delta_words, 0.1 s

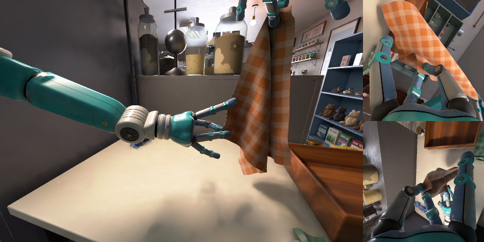R 163 -100 289, 39 77 51, -76 58 -30, 0, tips 0 -6 125, 85 0 118, 0 3 126, -76 0 122. L 101 129 321, 99 10 0, 2 -24 97, 0, tips 0 5 124, 75 0 122, 0 -4 127, -80 0 120. Base. Head 17 17. Camera 315, 0 30 96, 100 0 0

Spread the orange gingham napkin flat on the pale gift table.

R up 1 near 1 tipaway 0t500519488i500500500m500473484r500500500 L near 1 tipaway 0t500484490i501500500m500527483r496500497 E500500
